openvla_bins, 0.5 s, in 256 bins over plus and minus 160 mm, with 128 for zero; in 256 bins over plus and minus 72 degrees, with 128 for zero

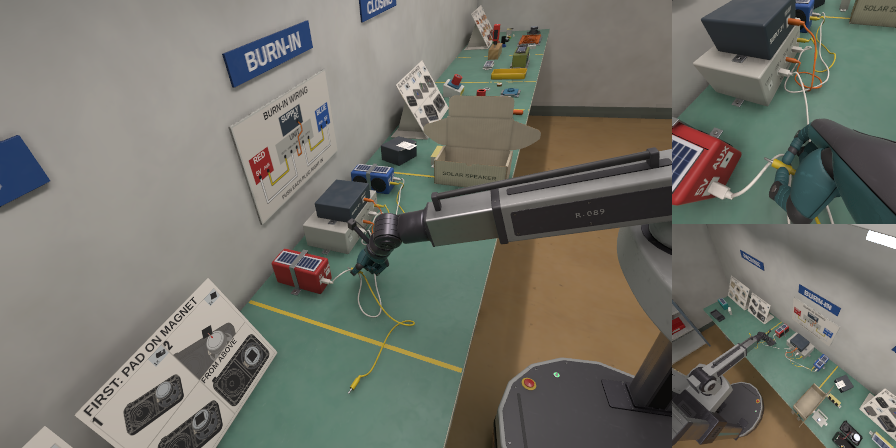R 56 143 1059, -53 76 39, 44 -15 89, 0, tips 19 37 104, 20 57 103, 7 32 69, -8 29 64, -18 31 56. Base. Camera 785, -15 -80 -58

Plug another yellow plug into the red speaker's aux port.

105 137 131 122 123 130 0 128 127 129 127 129 130 128 128 128 128 128 128 128 128 128 128 128 128
